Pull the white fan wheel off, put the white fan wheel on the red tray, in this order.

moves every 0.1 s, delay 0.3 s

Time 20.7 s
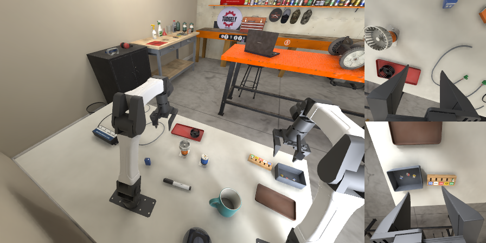C542 R613638336500600500405500532075 L471637383500600500405500532075

hold
L503500498501500500500
L508500495504500499500
L519501488506500498500
L532501480509500497500
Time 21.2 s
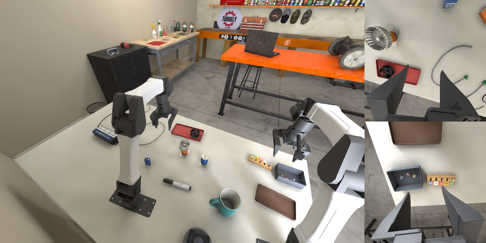C542 R613638336500600500405500532075 L472637383500600500405500532075

L540502473509500497500
L543503469510500497500
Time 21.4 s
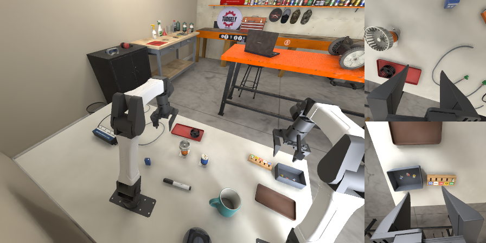C542 R613638336500600500405500532075 L473637382501600503405500532075

L541504471510500497500
L538504474510500497500
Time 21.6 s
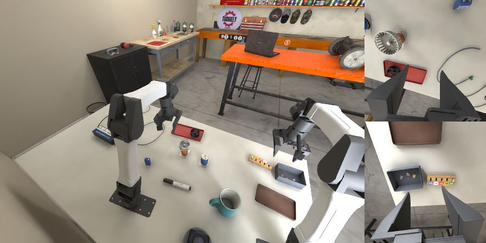C542 R613638336500600500405500532075 L480637378503600508405500532075

L530503481509499497500
L521501486507499498500
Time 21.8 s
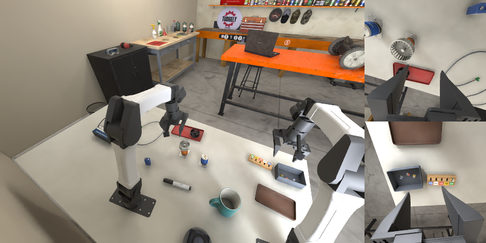C542 R613638336500600500405500532075 L488638372505599515405500532075

L512500492504500499500
hold
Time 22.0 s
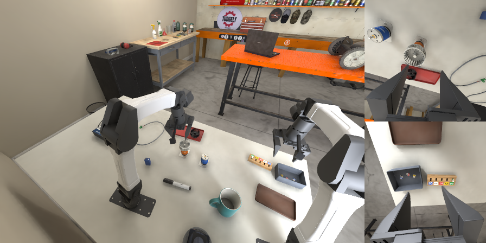C542 R613638336500600500405500532075 L495639367507598521405500532075

L502500499501500500500
hold
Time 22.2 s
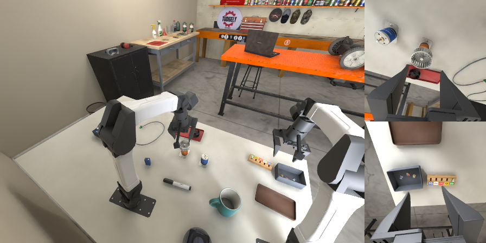C542 R613638336500600500405500532075 L498639365508596525405500532075

hold
L502502502
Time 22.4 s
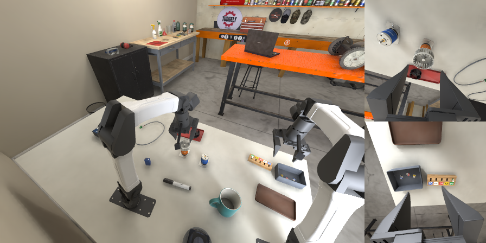C542 R613638336500600500405500532075 L499639365509596525405500532075

L506505503
L507513503
L507521502
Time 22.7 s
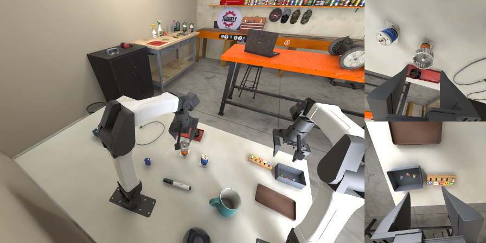C542 R613638336500600500405500532075 L499639365508596526405500532075

L504524501
L503522501
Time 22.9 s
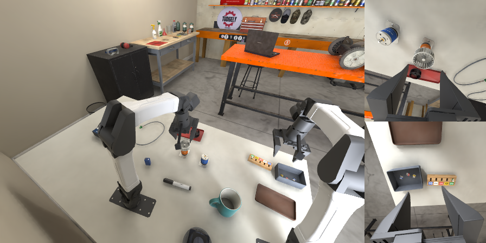C542 R613638336500600500405500532075 L500640365509596526405500532075

L502517501
L501512502
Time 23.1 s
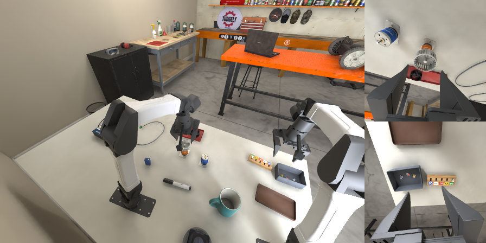C542 R613638336500600500405500532075 L501643365509596526405500532075

L500507501
hold
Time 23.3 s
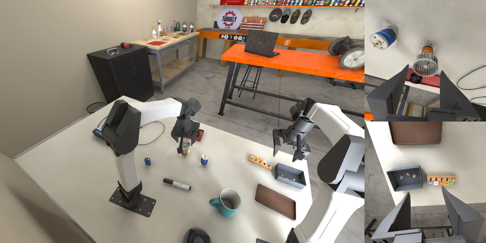C542 R613638336500600500405500532075 L502647365509596526405500532075

hold
L500500501500500500473
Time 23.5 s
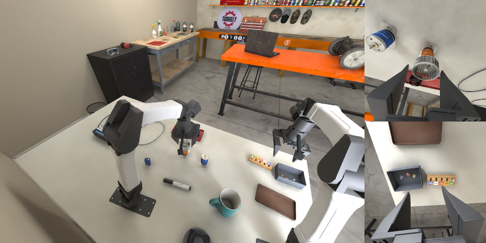C542 R613638336500600500405500532075 L502650366509596526405500532075

hold
L500500500
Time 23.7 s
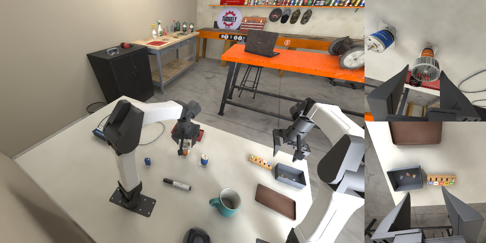C542 R613638336500600500405500532075 L502650366509596526405500532075

hold
hold
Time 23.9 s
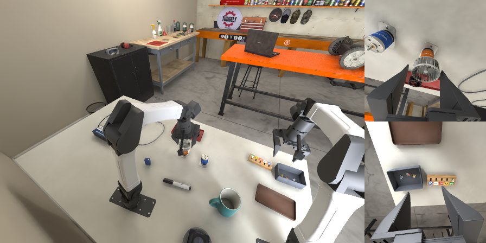C542 R613638336500600500405500532075 L502650366509596526405500532066

hold
L501498500
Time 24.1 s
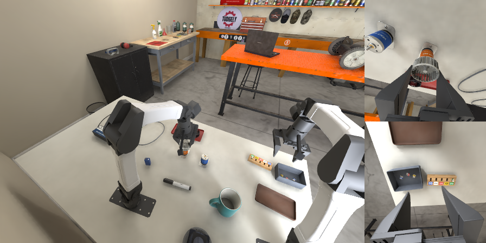C542 R613638336500600500405500532075 L502650366508596526405500532059

L501496501
L501491501
L501486500
L501483500
L501482500
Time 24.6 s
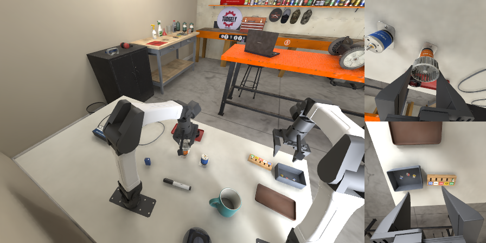C542 R613638336500600500405500532075 L502650366508596526405499532059

L501486500
L501490500
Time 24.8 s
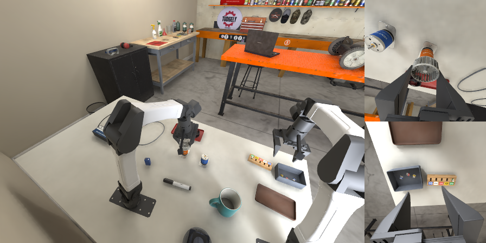C542 R613638336500600500405500532075 L502648366508596526405499532059

hold
hold
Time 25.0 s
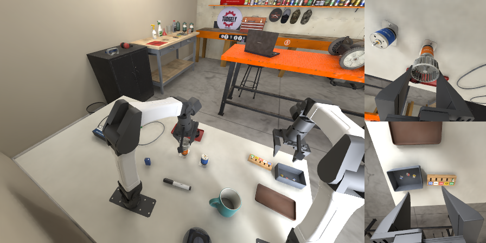C542 R613638336500600500405500532075 L502645366508596526405500532059

L500499499
hold
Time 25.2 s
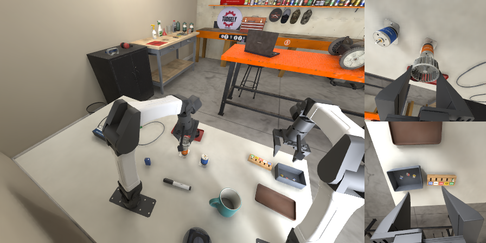C542 R613638336500600500405500532075 L502643366508596526405500532059

L500499501
L500500506
L500500515
L497502531
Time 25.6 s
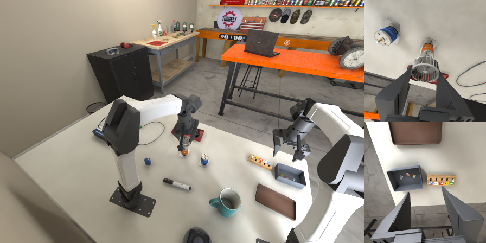C542 R613638336500600500405500532075 L502642366508596526405500532059

L496503545
L495506555
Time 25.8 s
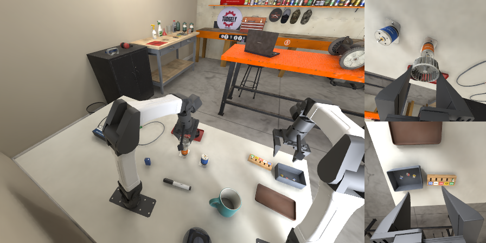C542 R613638336500600500405500532075 L502642367509596526405500532059

L495508559
L494513560
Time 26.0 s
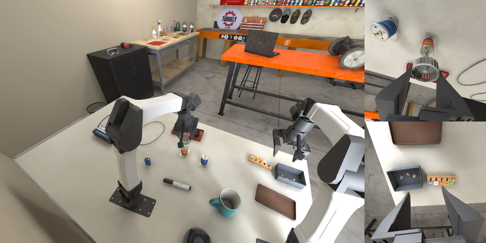C542 R613638336500600500405500532075 L502643372509596526405500532059

L494517560
L495522551
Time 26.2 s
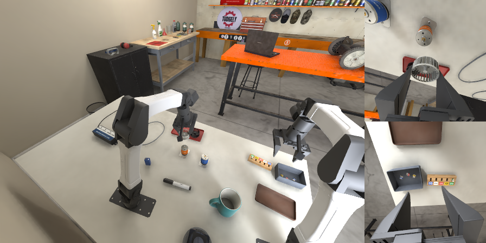C542 R613638336500600500405500532075 L501643382509596526405500532059

L496524539
L497522523
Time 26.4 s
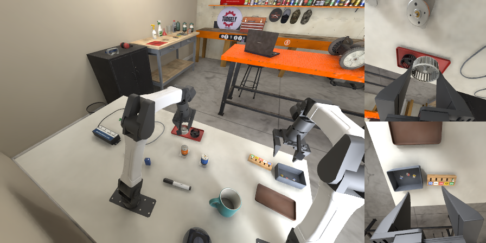C542 R613638336500600500405500532075 L500645393509596526405500532059

L499517511
L500510504
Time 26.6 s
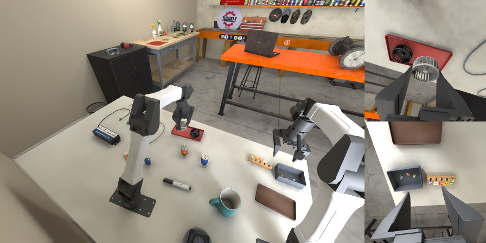C542 R613638336500600500405500532075 L500649403509596526405500532059

hold
hold
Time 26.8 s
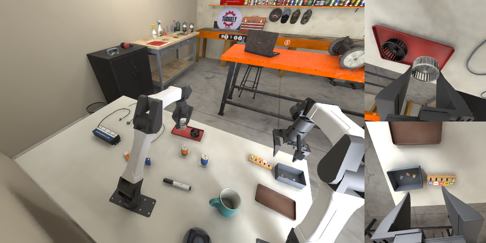C542 R613638336500600500405500532075 L499653409509596526405500532059

hold
L501507499
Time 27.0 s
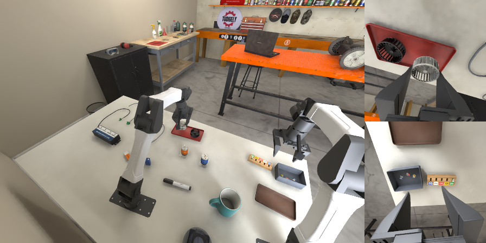C542 R613638336500600500405500532075 L499656410508596526405500532059

L501514499
L501517499
L501517500
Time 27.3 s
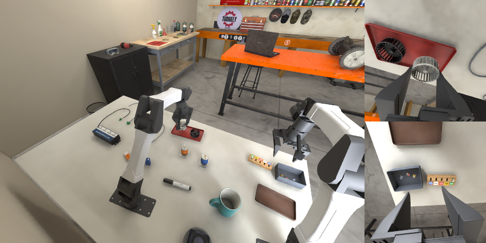C542 R613638336500600500405500532075 L499656410508596526405500532059

L500516500
L501514500
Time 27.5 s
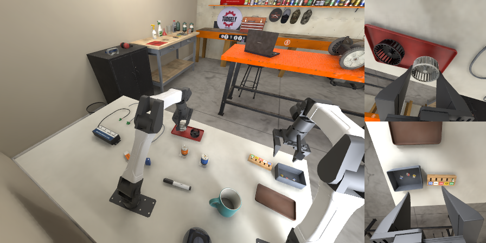C542 R613638336500600500405500532075 L499658409508596526405500532059

L501510500
L501505500
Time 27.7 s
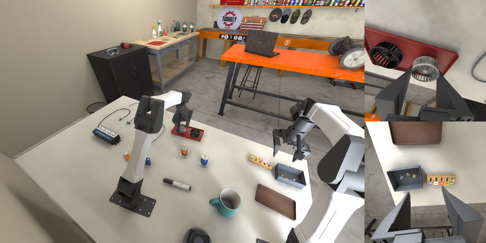C542 R613638336500600500405500532075 L499661409508596526405500532059

L501504499
hold
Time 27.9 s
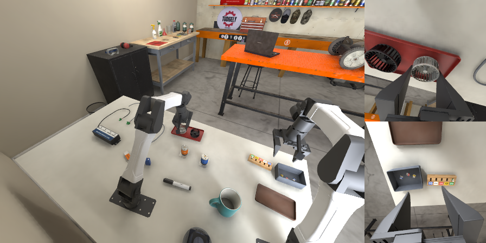C542 R613638336500600500405500532075 L499664409508596526405500532059

hold
L500500500500500500500
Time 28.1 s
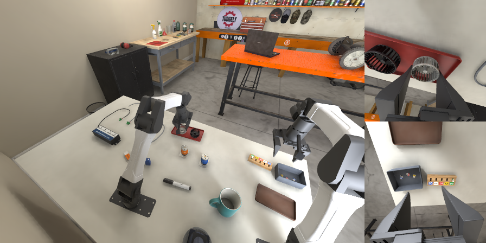C542 R613638336500600500405500532075 L499664409508596526405500532059

hold
hold
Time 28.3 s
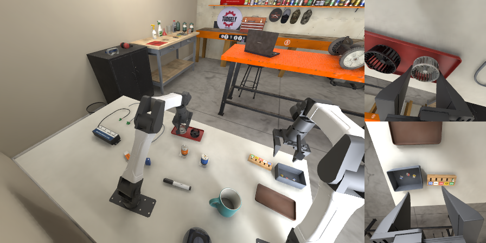C542 R613638336500600500405500532075 L499664409509596527405500532059

hold
L500501500500500500516
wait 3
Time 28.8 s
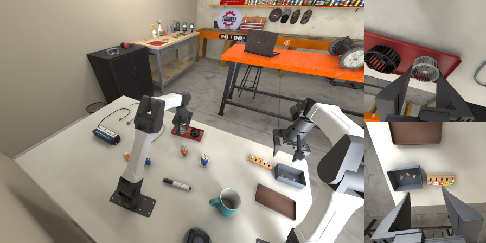C542 R613638336500600500405500532075 L499664409509596527405500532063

hold
L500497499
L501493498
L501481498
L501467498
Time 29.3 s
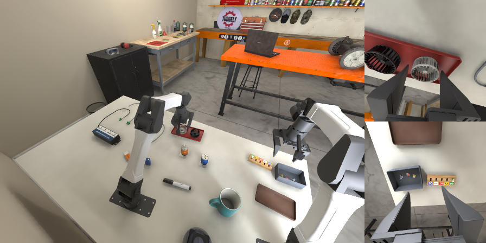C542 R613638336500600500405500532075 L499664409509596527405500532075

L500459497
L498461496
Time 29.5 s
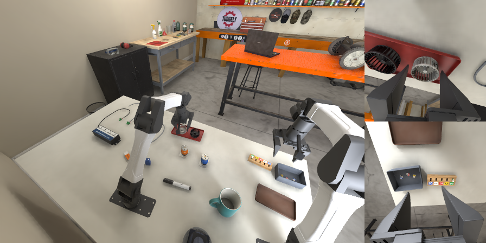C542 R613638336500600500405500532075 L499663409509596527405500532075

L497470495
L497480495
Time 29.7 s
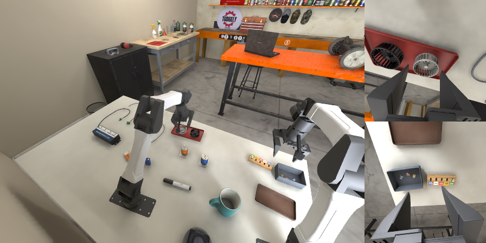C542 R613638336500600500405500532075 L499658409509596527405500532075

L498489497
hold
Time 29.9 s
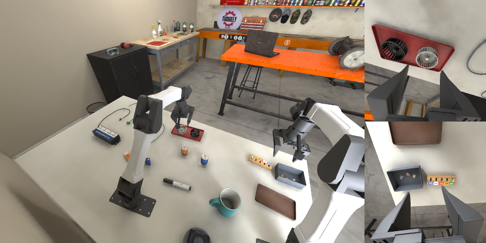C542 R613638336500600500405500532075 L499651408509596527405500532075

hold
hold
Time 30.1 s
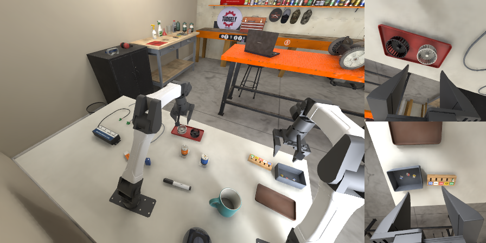C542 R613638336500600500405500532075 L498646407509596526405500532075

hold
hold
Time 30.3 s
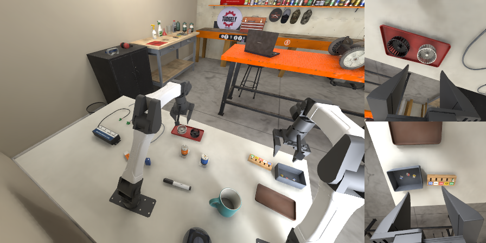C542 R613638336500600500405500532075 L498646407509596526405500532075

hold
hold
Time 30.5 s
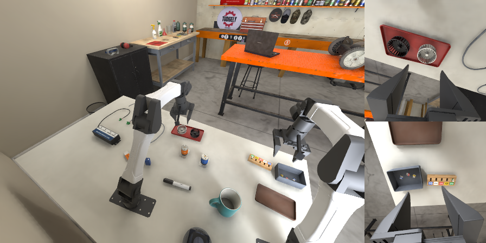C542 R613638336500600500405500532075 L498646407509596526405500532075

hold
hold
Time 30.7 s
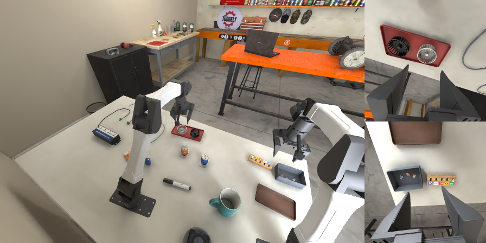C542 R613638336500600500405500532075 L498646407509596526405500532075

hold
hold
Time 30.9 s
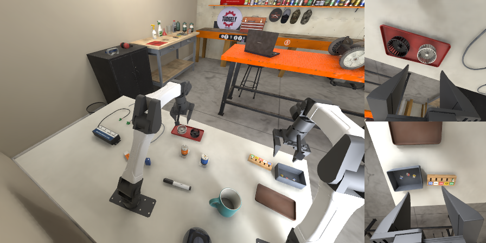C542 R613638336500600500405500532075 L498646407509596526405500532075

hold
